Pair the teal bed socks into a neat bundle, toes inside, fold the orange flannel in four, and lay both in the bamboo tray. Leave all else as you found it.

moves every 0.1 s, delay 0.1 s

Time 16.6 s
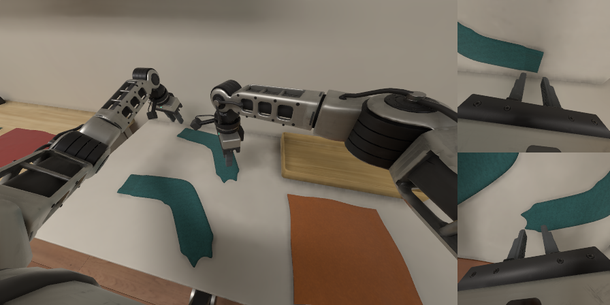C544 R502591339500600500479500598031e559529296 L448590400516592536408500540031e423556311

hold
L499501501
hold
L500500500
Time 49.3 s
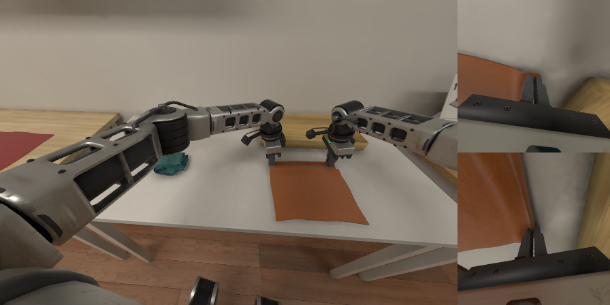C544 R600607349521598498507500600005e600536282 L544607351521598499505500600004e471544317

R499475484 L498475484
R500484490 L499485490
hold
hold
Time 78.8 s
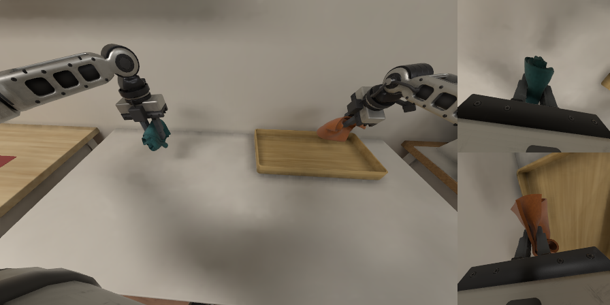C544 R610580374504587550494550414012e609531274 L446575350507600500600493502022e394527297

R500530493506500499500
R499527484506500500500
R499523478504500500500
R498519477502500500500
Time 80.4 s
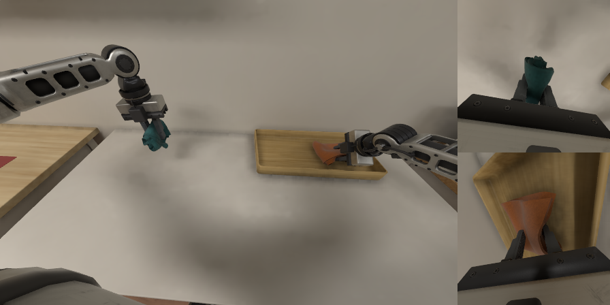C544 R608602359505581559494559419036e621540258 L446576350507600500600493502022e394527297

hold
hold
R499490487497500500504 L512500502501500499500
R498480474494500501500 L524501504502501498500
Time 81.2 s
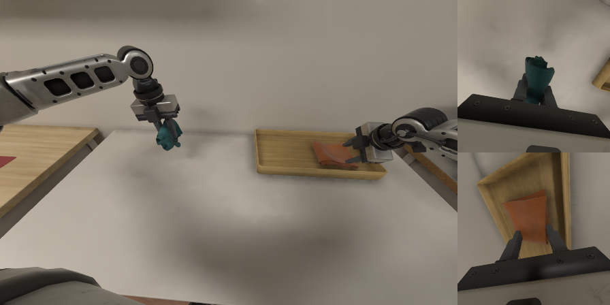C544 R608590348504588547493547412050e624534254 L457576352510599504600490501022e398528302

R498465488480499502500 L536501506504501497500
R499482488487500501500 L545501507505501496500e523499517
R501493489491500500500 L556501509506501495500e530499521
R501496491493500501500 L564501511508502495500e538501523
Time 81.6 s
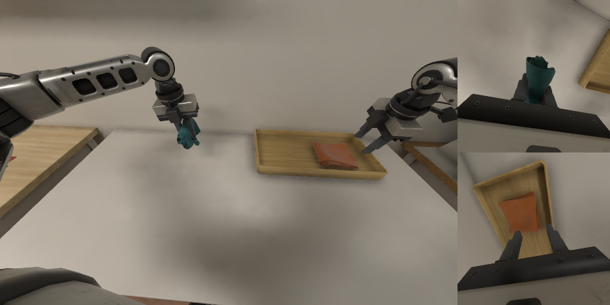C544 R608576342502598520493520402050e620526261 L476576355515598510599485499022e410528310

R501498493494500501500 L569502511508502494500e542502522
R502498493495500500500 L571502511508502494500e546503520
R501497493495500500500 L568501511508501494500e548503517
R501498493495500500500 L564502510508501494500e547503512
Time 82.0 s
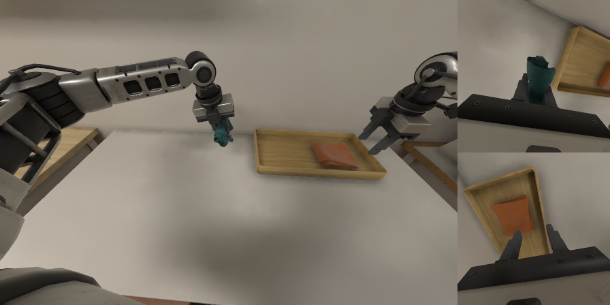C544 R608575339501599512493512401050e620525262 L502577359522596520598479495022e425529318

R501498494496500500500 L561502510507502495500
R501498494496500500500 L560501510507502495500
R501498494496500501500 L560501510507501494500
R501498495496500501500 L558501510507501495500
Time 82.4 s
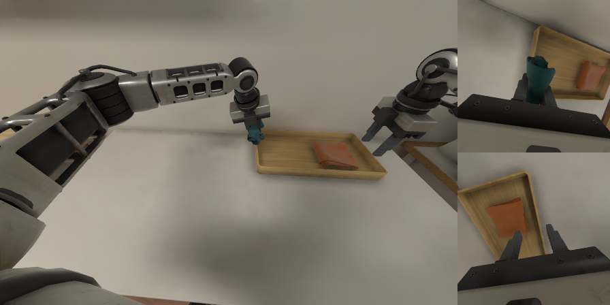C544 R609574336500600504493504400050e619524262 L533578364530591530595472490021e452531322

R500498496497500500500 L551501509507501496500
R500499496498500500500 L541500507506501496500
L523500505
L508500502
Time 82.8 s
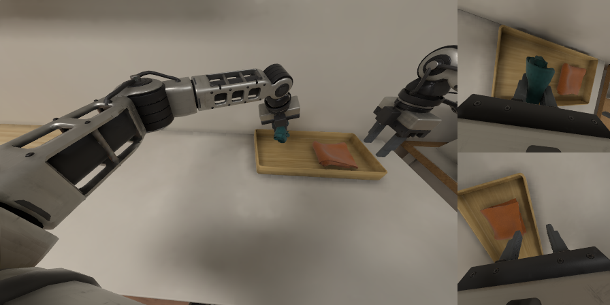C544 R609573334500600501493501400050e619524263 L552579367535587536594468487021e466532320

L501500501
hold
hold
hold
hold
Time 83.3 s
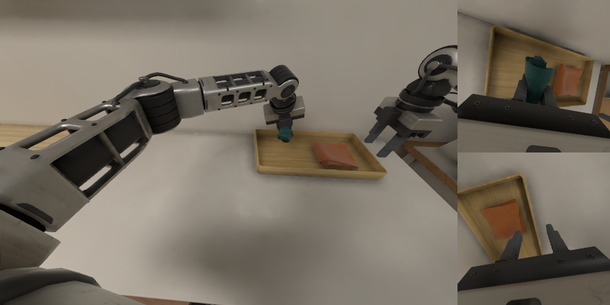C544 R609573334500600501493501400050e619524263 L554579367535586537594467486021e468532319

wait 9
L504511500
L508523499e507509497
L510529499e510511496
L510528499
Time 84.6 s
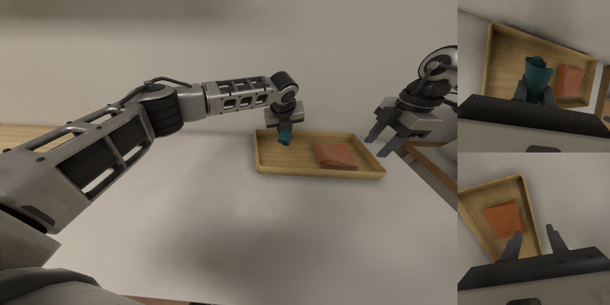C544 R609573334500600501493501400050e619524263 L555584367535586537594467486021e470535319

L509528499
L509528499501501499500
L509527499
L508526499500500499500
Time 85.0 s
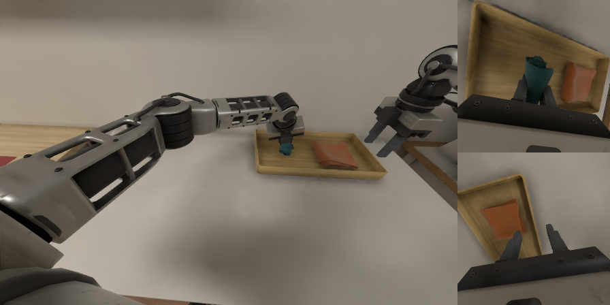C544 R609573334500600501493501400050e619524263 L560598367536586537593467486021e476542315

L506517499
L503509500500500500533
hold
L500502500500500500540
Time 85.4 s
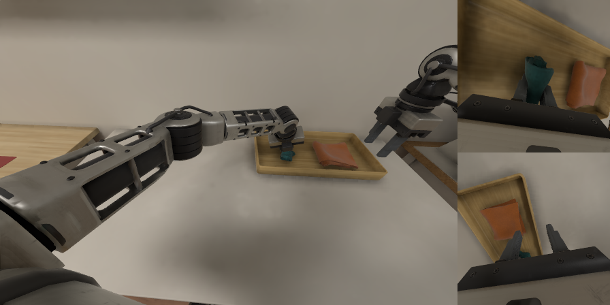C544 R609573334500600501493501400050e619524263 L562604367536586537593467486025e479545314

L500500500500500500534
hold
hold
hold
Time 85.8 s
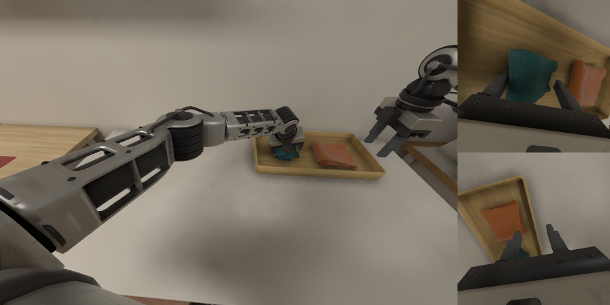C544 R609573334500600501493501400050e619524263 L562604367536586537593467486087e479545314

L494488500
L489475500
L487466502
L489464501
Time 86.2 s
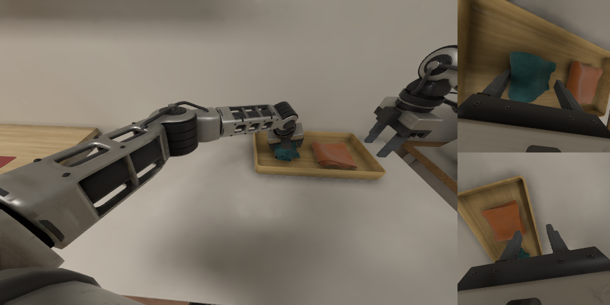C544 R609573334500600501493501400050e619524263 L560599367536586537593467486088e475542316

L489459501500499503500e490473506
L488457501500499507500
L488463499500499509500
L489474497499498509500
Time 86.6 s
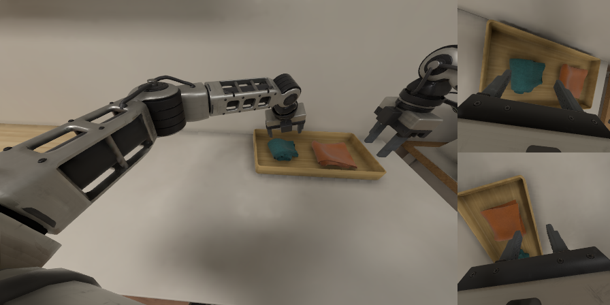C544 R609573334500600501493501400050e619524263 L554579367530588538595473487088e471529319

L490482492498498508500
L491487485497499508500
L491490478495500507500
L492491472494500506500
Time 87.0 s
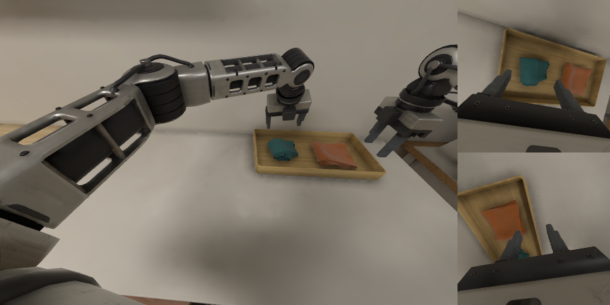C544 R609573334500600501493501400050e619524263 L550572363519591536598483490088e472525318

L493493465492499505500
L494495459491500504500
L494497454490500502500e492495502
L495498454489500502500
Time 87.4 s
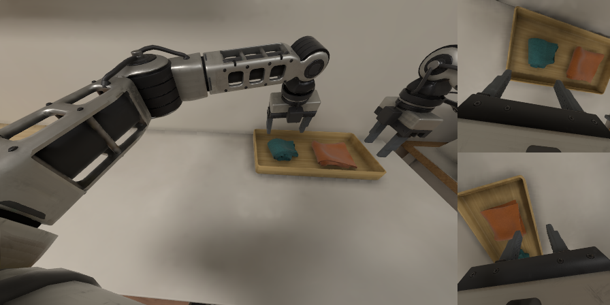C544 R609573334500600501493501400050e619524263 L547569349512596526599490491088e470523319

L497499470
L499501489497500500500
hold
hold
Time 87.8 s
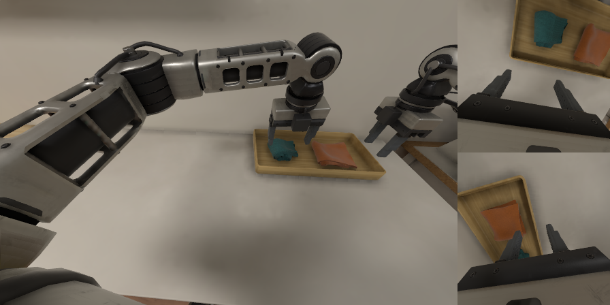C544 R609573334500600501493501400050e619524263 L545568336511598516599490492088e468522319

hold
hold
hold
hold
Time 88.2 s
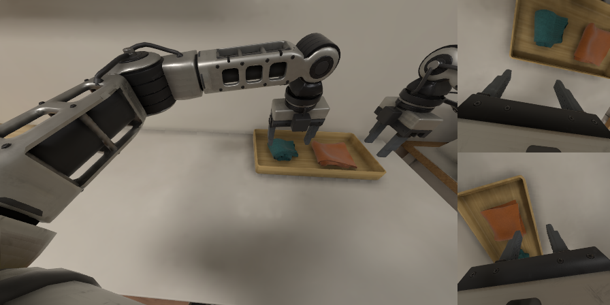C544 R609573334500600501493501400050e619524263 L545568336511598516599490492088e468522319

hold
hold
hold
hold
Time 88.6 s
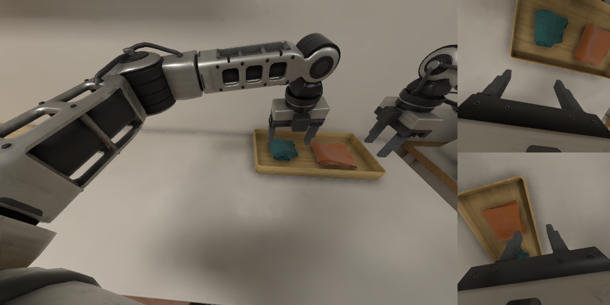C544 R609573334500600501493501400050e619524263 L545568336511598516599490492088e468522319

done
